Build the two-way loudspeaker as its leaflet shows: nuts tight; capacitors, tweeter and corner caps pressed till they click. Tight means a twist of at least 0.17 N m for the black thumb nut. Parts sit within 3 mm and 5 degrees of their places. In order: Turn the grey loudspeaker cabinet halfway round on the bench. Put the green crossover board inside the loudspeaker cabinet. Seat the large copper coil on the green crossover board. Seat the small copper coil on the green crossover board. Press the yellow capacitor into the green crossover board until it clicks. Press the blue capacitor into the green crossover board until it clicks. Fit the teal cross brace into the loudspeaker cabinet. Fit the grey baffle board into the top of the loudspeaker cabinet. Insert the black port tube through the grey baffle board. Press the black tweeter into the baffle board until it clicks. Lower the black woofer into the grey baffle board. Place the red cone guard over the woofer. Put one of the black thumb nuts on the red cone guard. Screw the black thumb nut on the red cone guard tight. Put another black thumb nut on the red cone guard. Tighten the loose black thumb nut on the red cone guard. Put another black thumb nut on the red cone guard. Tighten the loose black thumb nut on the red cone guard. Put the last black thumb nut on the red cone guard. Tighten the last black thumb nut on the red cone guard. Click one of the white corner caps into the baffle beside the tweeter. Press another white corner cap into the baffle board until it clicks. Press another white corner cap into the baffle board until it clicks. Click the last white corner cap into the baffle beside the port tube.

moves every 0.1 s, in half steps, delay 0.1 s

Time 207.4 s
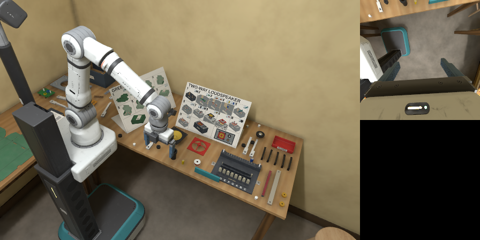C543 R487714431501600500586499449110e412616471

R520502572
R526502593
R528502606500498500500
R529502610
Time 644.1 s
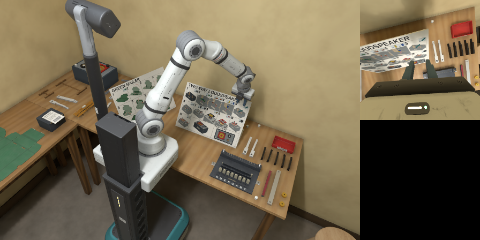C543 R598730539516596525583500444030e517624494

R500500503 B551502523
B551502523
B550503522
B547504520
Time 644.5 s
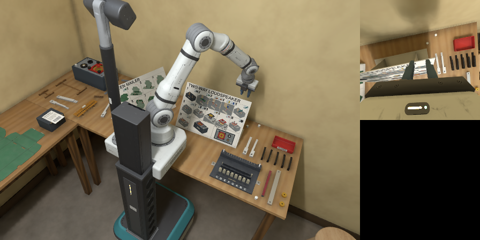C543 R607730560516596525584500446030e527624513

B542504518
R500500497 B537504513
B532505508
B526505504
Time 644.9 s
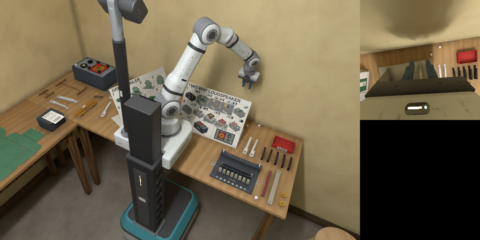C543 R612731579515596525586500450030e534624529

B518506499
B511506495
hold
R499498498
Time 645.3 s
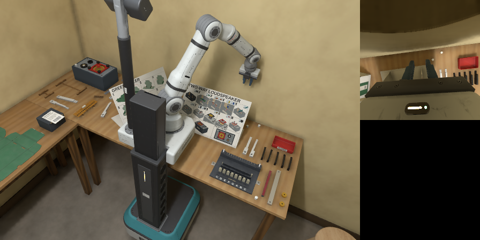C543 R614731585514596526587500450030e536624534

hold
hold
hold
hold
